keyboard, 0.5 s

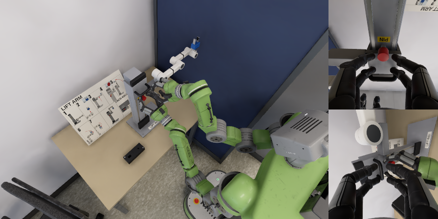R -18 695 570, -64 59 49, 36 80 -48, 17, tips 18 -19 145, 18 14 144, -18 15 144, -18 -15 144. L -84 767 589, -68 -33 66, -69 0 -72, 36, tips 18 26 147, 18 -26 146, -18 -25 146, -18 25 146. Base. Camera 1860, 2 83 55, 100 -2 0

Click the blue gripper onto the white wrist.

R> d106 f3 w67 k15 e11 j27 z25 thumb 0 -5 0 index 0 5 1 middle 0 4 1 ring 0 -5 0 L> a1 r19 w1 k2 l2
